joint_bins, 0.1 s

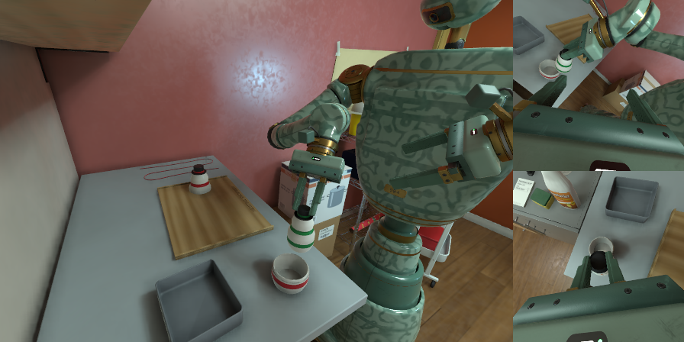R joints 55 26 -58 117 71 -112 -98, 491 -58 175, 53 22 -82, 38 -92 0, 27. L joints 55 50 -42 130 -104 74 -19, 372 68 295, 7 -83 -56, -92 -27 29, 110. Torso joints 382. Base. Camera 845 205 449, -58 -71 -41, -78 62 3

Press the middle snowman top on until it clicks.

129 126 128 123 126 131 125 37 128 128 128 128 128 128 128 255 128 128 128 128
